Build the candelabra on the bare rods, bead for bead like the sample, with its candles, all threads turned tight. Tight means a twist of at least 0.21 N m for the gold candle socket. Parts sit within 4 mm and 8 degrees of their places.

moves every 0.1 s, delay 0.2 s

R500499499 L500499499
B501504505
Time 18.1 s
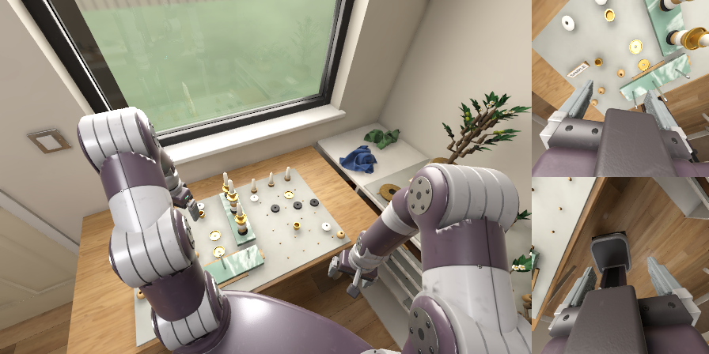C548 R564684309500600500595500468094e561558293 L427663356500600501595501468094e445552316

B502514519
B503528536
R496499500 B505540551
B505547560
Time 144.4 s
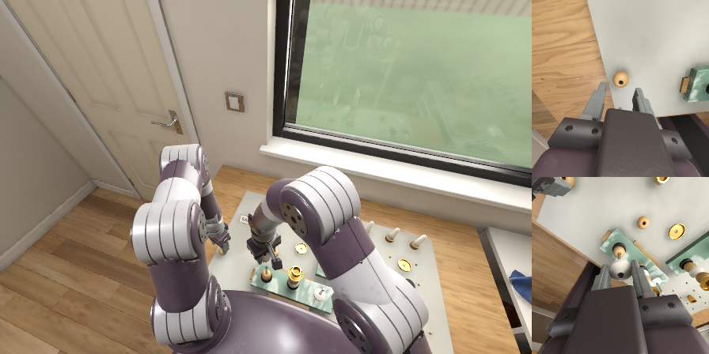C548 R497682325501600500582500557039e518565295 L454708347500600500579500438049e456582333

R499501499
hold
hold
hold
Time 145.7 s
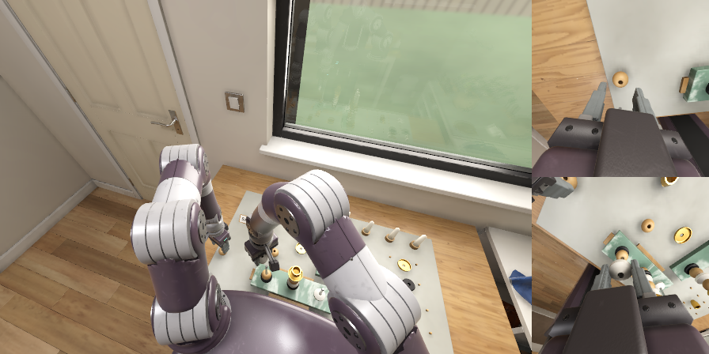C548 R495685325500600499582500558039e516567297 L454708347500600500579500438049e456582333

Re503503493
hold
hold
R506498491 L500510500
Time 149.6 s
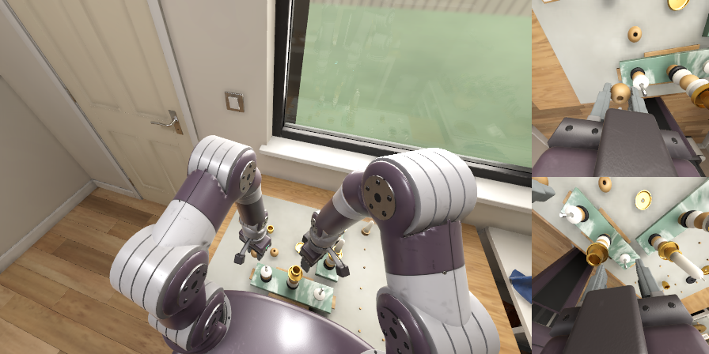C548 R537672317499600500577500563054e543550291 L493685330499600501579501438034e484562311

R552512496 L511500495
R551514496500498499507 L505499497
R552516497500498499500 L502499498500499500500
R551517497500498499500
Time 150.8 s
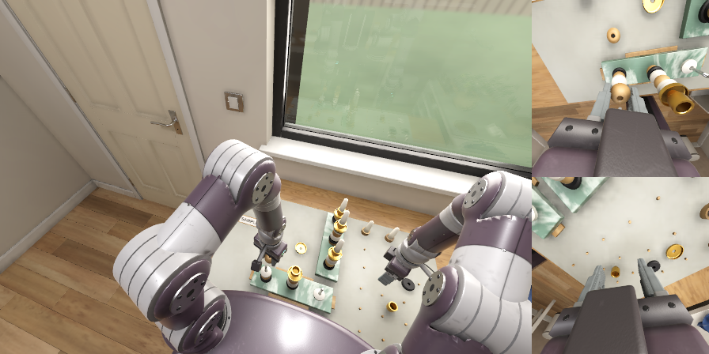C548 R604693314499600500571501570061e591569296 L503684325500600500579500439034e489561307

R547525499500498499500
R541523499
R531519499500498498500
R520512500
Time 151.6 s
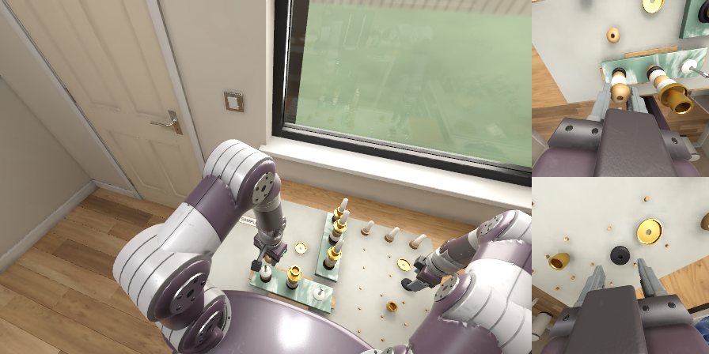C548 R634709314500600500568500573061e610590293 L502684325500600500579500439034e488561307

hold
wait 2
R497499501 L497500500
hold
hold
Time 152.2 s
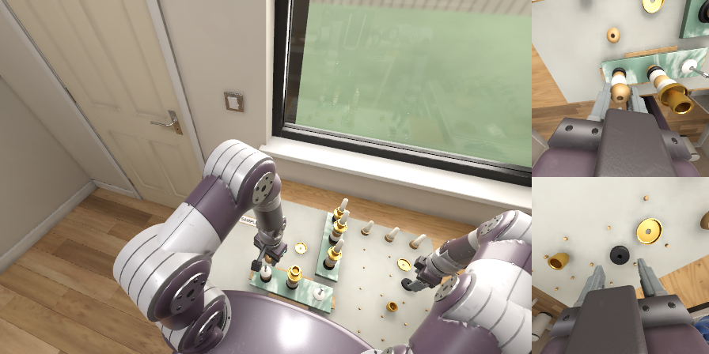C548 R634710314500600500568500573061e610590293 L503684325500600500579500439034e489561307

hold
R499509500 L494499492
R498519500 L489500487
R498523500 L490502489
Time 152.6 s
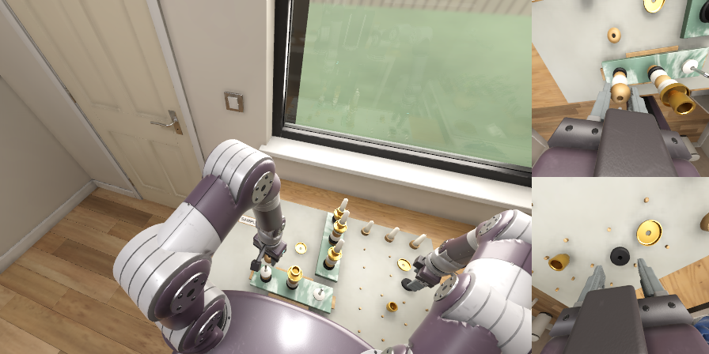C548 R634710315500600500568500573061e610590293 L502685325500600500579500439034e488561307

R499522500501500500500 L494504494
R499518500 L496507496
R499512500500500500460 L498510498
R499505499500500500460 L499517500
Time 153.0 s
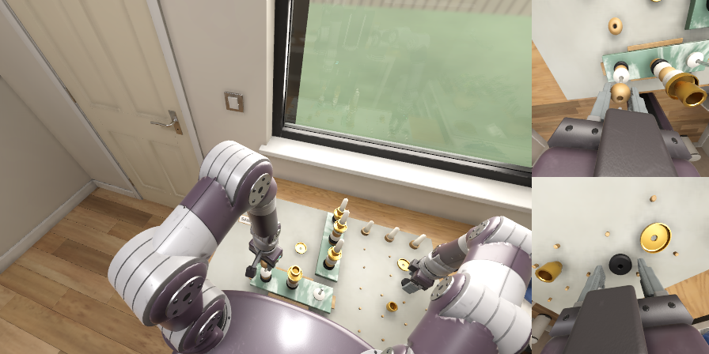C548 R634719315500600500568500573061e611599295 L499686321500600500579500439034e488561307

R499500499500500500460 L498525500
R499499500500500500490 L498523500
R499499500500500499490 L498517500
R498499500500500499490 L498509500
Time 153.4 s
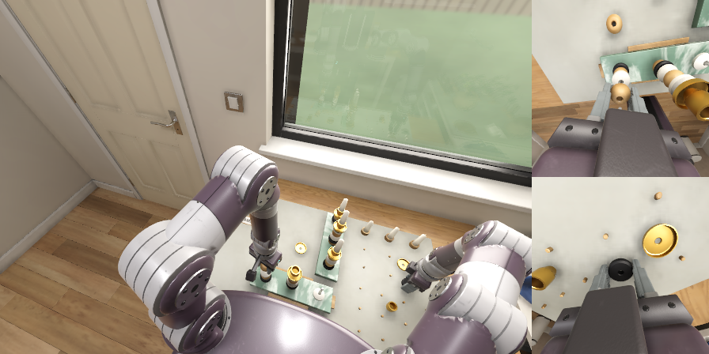C548 R634723315499600500568500573042e611602295 L499693321500600500579500439034e490568311

hold
R499499499
hold
hold
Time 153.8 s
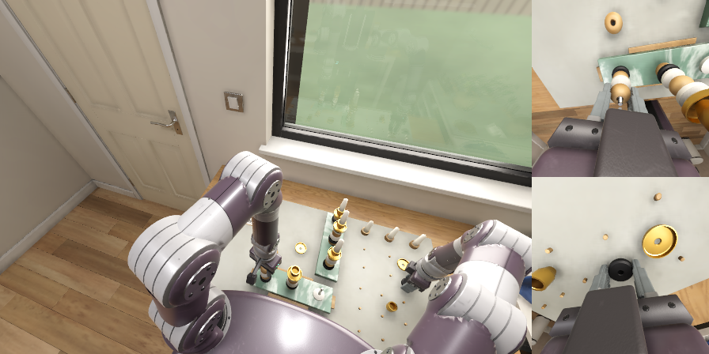C548 R633723315500600500568500573042e611602296 L499698321500600500579500439034e492572313

hold
L498500499500500500515
hold
L498500500
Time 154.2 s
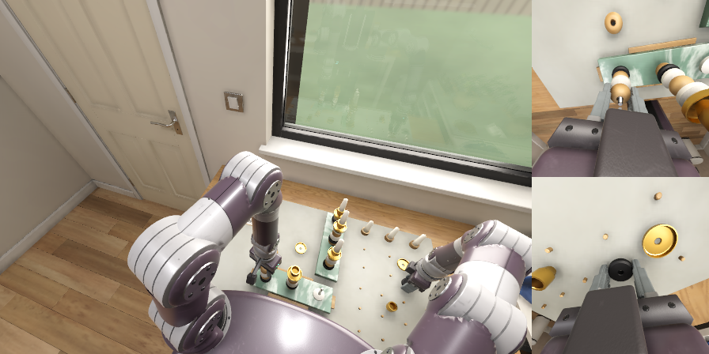C548 R633723315500600500568500573042e611602296 L499698321500600500579500439034e492572313

hold
R497493499501501500500 L499493499
R493481499500503500500 L499482499
R481471499500506500500 L503480507500504500500
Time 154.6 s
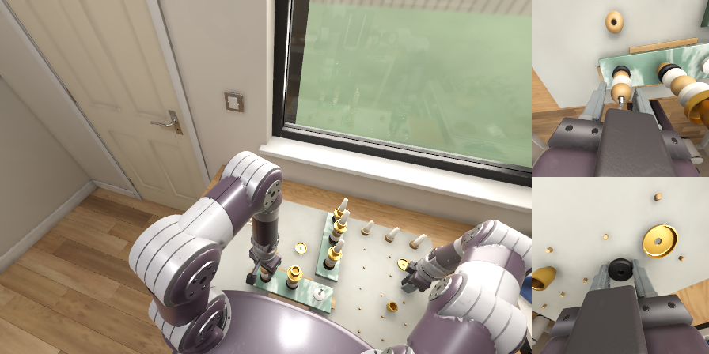C548 R634723315500600500568500573042e611602295 L499698321500600500579500439049e492572313

R464470498500509500500 L511487520500509500500
R453472498500511501500 L515500530500511500500
R449475498499512501500 L514515535500511499500
R448478498499512501500 L511526534500511499500
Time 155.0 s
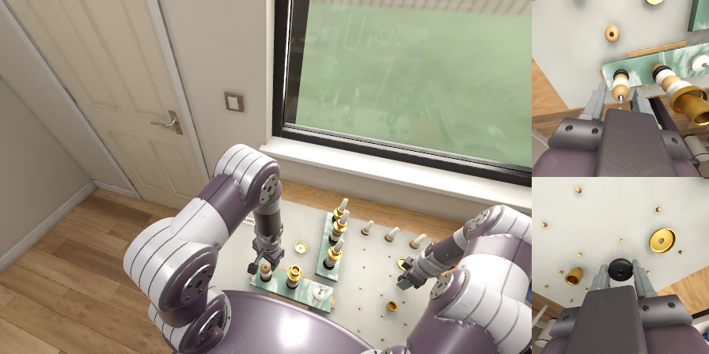C547 R623711315501600501576499565042e607590297 L502691327500600500574500432049e491567312

R447480497500511501500 L508530533501511500500
R446482496500511501500 L504528527501510500500
R446483497500511501500 L501521520501507499500
R446485497500511501500 L500513511501504499500
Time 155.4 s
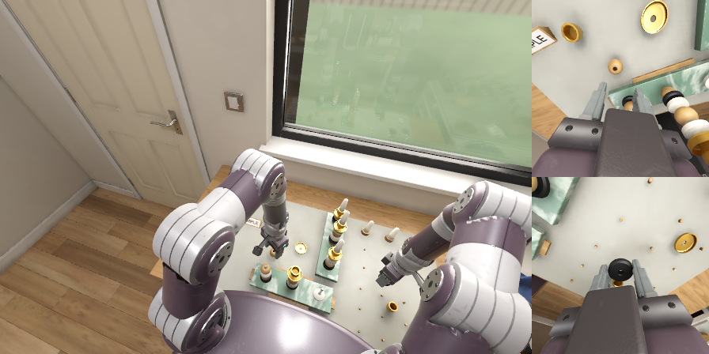C548 R600702313501600501586499551042e593577300 L507703341499600499561500421049e494578321

R446486497499511500500 L499505504501502500500
R446488498499511500500
R446489499500511501500
R446490500500511501500
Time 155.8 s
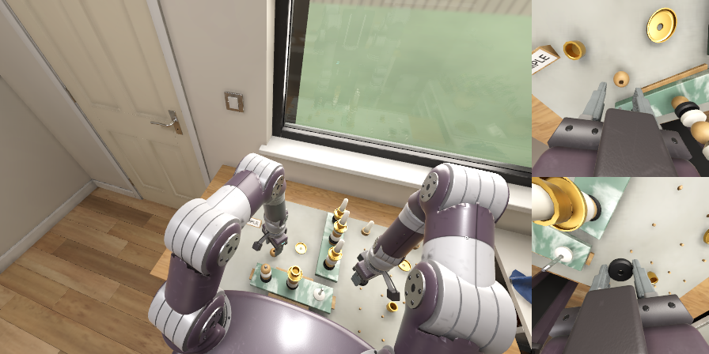C548 R577696312501600500593499536042e577570304 L507708346500600500557500418049e495585326

R446492499500512501500
R453495499500511501500
R465497500500508501500 L500500500
R477498501500505501500
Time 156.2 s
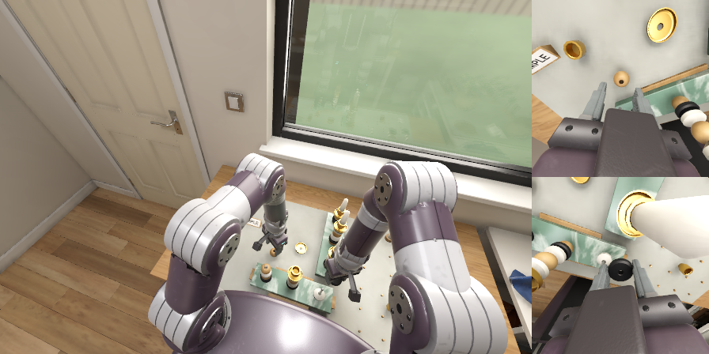C548 R554693311501600500598499519042e556566304 L507708346500600500557500418049e495585326

R488499501500503501500
R494499501500502501500
hold
hold
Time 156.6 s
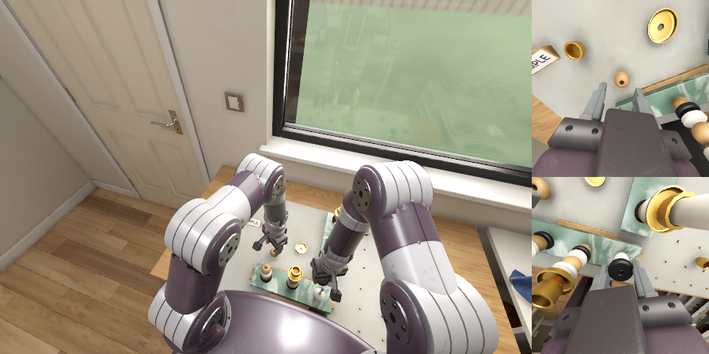C548 R545693311500600500599500512042e546566303 L507708346500600500557500418049e496585326

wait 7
R500500498 L501499499
hold
hold
hold
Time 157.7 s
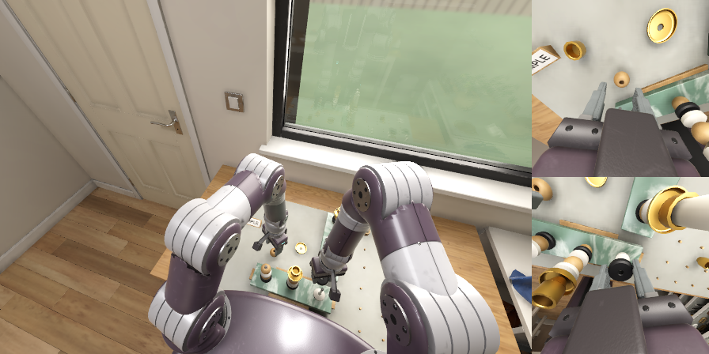C548 R545693311500600500599500512042e546566302 L507708346500600500557500418049e496585326

R502500489 L501509499
R503502480 L502519498
R502504482 L502523498
R501505488 L501522498
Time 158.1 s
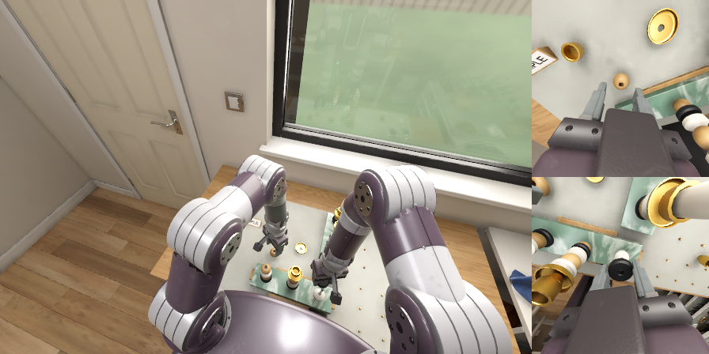C548 R546693308500600500599500512042e547566300 L508711346500600500557500418049e496586326

R500507494 L500518499
R500510498 L500512500
R500515500
R500520499 L499501499500500499460
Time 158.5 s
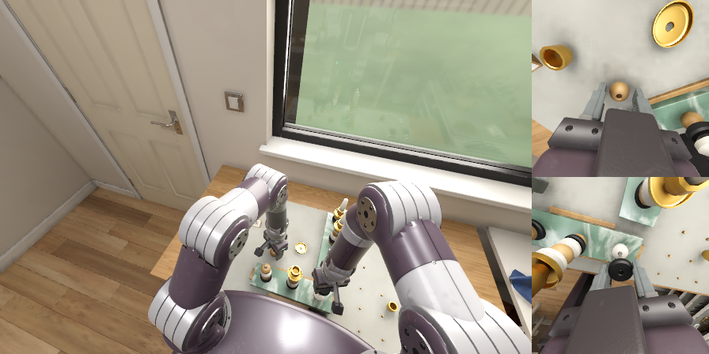C548 R546697305500600500599500512042e547569296 L508720346499600500557500418049e498595329

R500523499 L499499499500500500460
R500522499 L500499499500500500466
R500518499
R500512499
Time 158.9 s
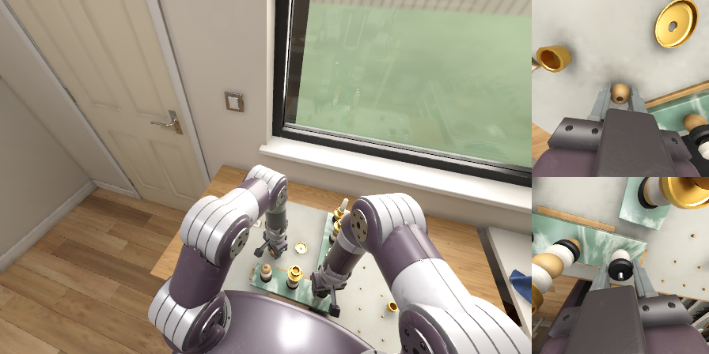C548 R546706305500600500599500512042e547578296 L508721346500600500557500418034e498596329

R500505499
R500501499
hold
hold
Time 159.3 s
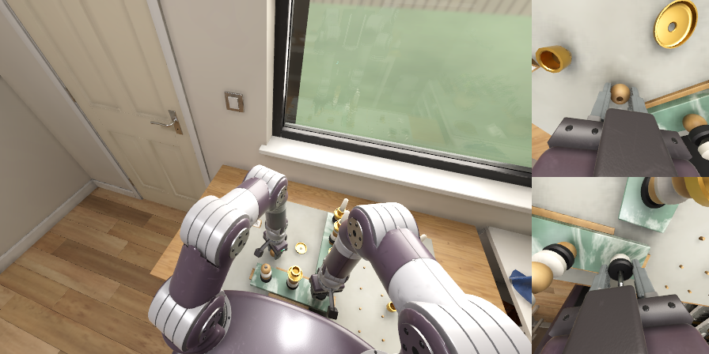C548 R546711304500600500599500512042e547584295 L508721346500600500557500418033e498597329

R500499499500500500516
hold
hold
hold
R499497499 L500497499
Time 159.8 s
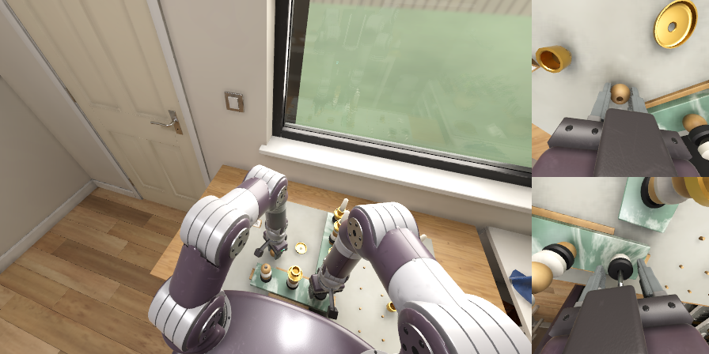C548 R546711304500600500599500512058e547584296 L508721346500600500557500418033e498596329

R500486500500499500500 L502487498500501500500
R503474500500498500500 L507475496500502500500
R510464503500495500500 L518468490500503500500
R519459507500493500500 L529467483500505500500
R526465509500492500500 L532471480500505500500
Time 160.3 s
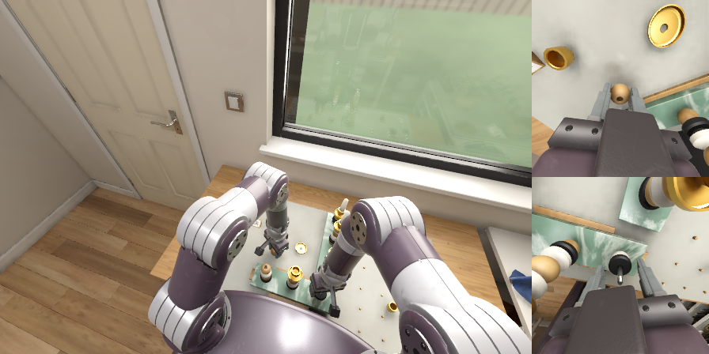C548 R547705305500600500599500513058e548578295 L510715345500600500556500417033e498591327

R530475510500493500500 L531477480500504500500
R530483510500494500500 L527482481499504500500
R527491508500494499500 L522486482499504500500
R524496506500495499500 L519488484
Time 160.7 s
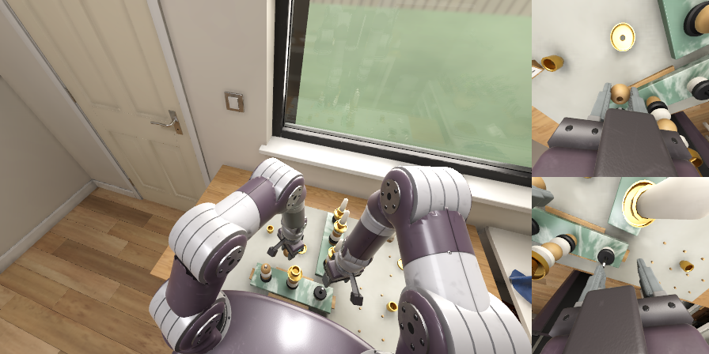C548 R557689310499600500597501524058e557563299 L523703338500600501550501413033e505581318

R523497506500496499500 L517489484500503500500e505495485
R527497507500495499500 L520489481500504500500
R537499511500494499500 L528487473500504499500
R547502515500492500500 L533487465499505499500
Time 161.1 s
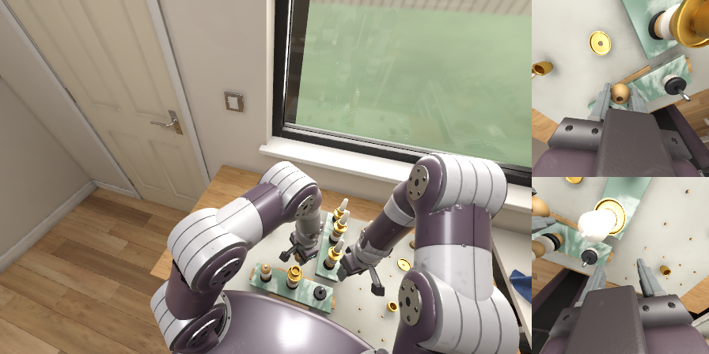C548 R568686313499600500595501531058e565560300 L531697330500600501545501411033e508577311

R550506516500491500500 L533490461499505500500
R549509515500492499507 L530493463499505500500
R548512515501492499500 L521497471499504500500
R547515514501491499500 L511499481499503499500
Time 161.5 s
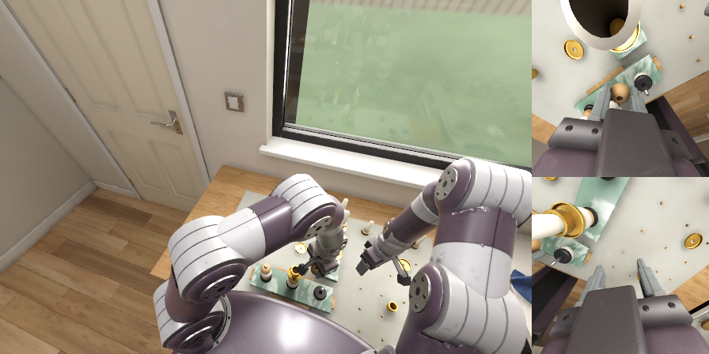C548 R587688319499600500591501542058e578564299 L545692316500600501539501408033e514575300

R546518514500491499500 L505500490
R546520513500492499500 L502500495
R546521512501492498500 L501499498500500500500
R545522511501491498500
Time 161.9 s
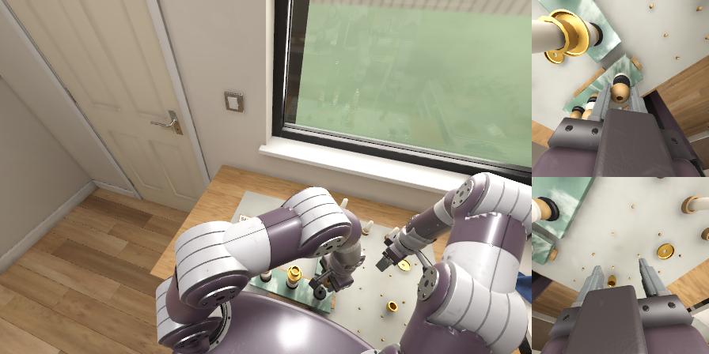C548 R608694326499600500584502554065e591574301 L551692307500600500535500406033e517575295

R544523511501491499500
R539522510501492499500 L498500499
R531517509501493499500
R521510506500495499500
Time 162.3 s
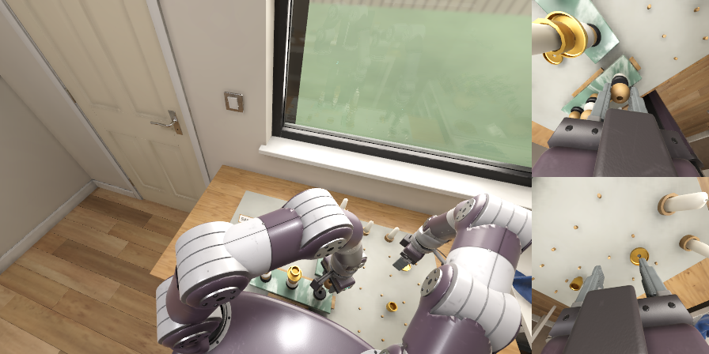C548 R628705331499600500577501564065e602589301 L552692307500600500535500406033e517575294

R510504502
hold
R499499500501500499500
hold
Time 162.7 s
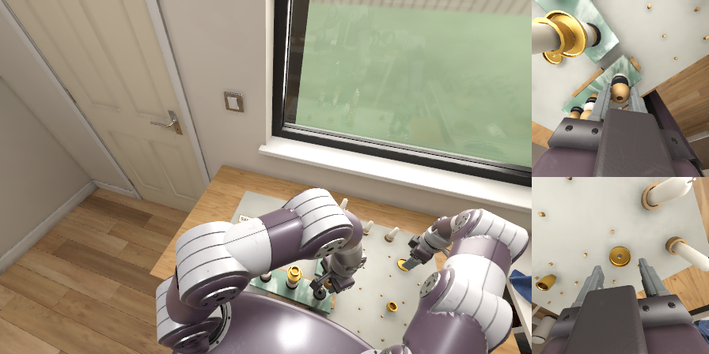C548 R638710333499600499572501570065e606600300 L551692307500600500535500406033e517575294

hold
hold
hold
R498498501 L498499500
hold
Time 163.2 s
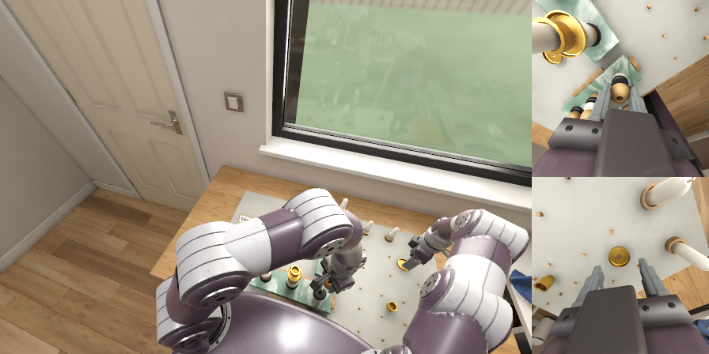C548 R638710333500600500572500570065e607599300 L551692307500600500535500406033e517575294

R498498500
hold
hold
R499509499 L492498496
R498519498 L485498493
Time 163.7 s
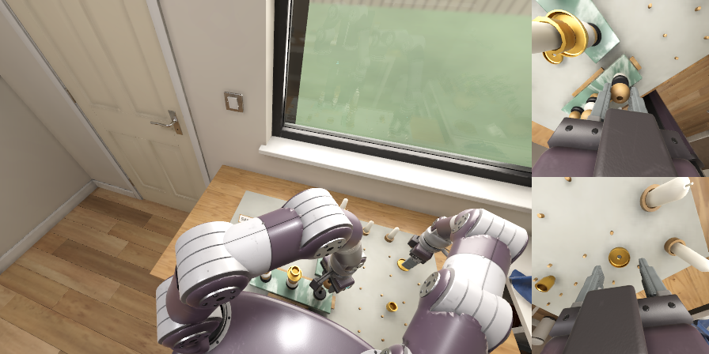C548 R638710334500600500572500570065e606599301 L551692307500600500535500406033e517575294

R498522498 L487500493
R499521499 L492504496
R499517500 L496507498
R499511500500500499460 L499510499
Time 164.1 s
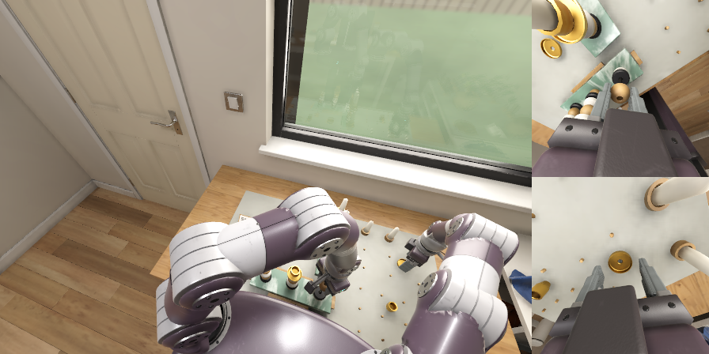C548 R637717333500600500572500570065e607605301 L547692305500600500535500406033e516574293

R499504500500500499460 L499516499
R498501499500500500460 L498523499
R499499499500500500490 L499522500
R499499499500500500490 L499516500
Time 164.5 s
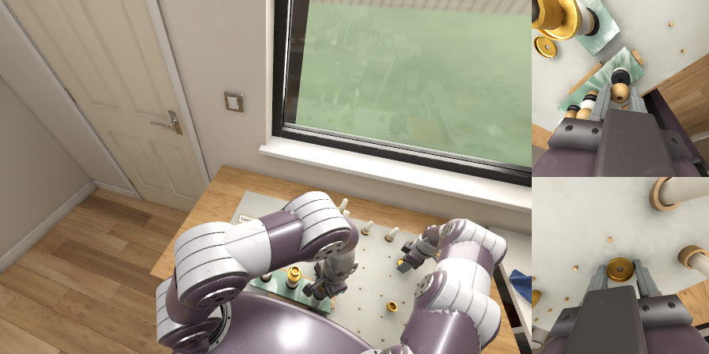C548 R637723333500600500572500570048e607611302 L547697304500600500535500406033e517578294

R499499499500500500490 L499508500
L498502499
hold
hold
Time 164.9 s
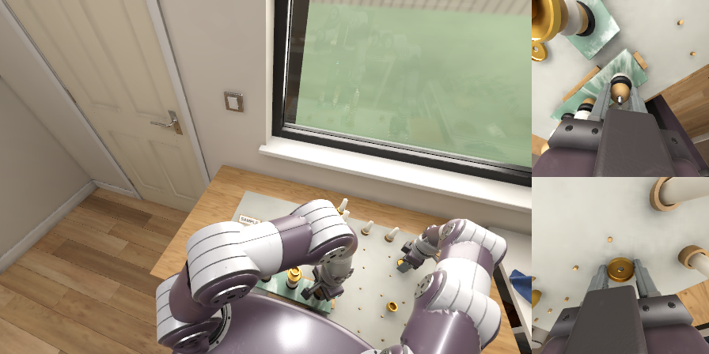C548 R637723333500600500572500570048e607611302 L547705305500600500535500406033e520584295

hold
hold
L499500499500500500515
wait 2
L499499500
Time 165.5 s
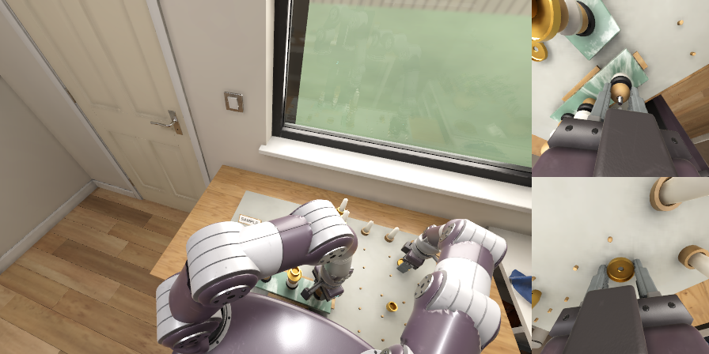C548 R637723333500600500572500570048e607611301 L547705304500600500535500406045e520584295

R497493499 L498492500
R494481497500502500500 L498479500
R484473493500505500500 L495471510500497500500
R469471487500508500500 L489473527500493500500
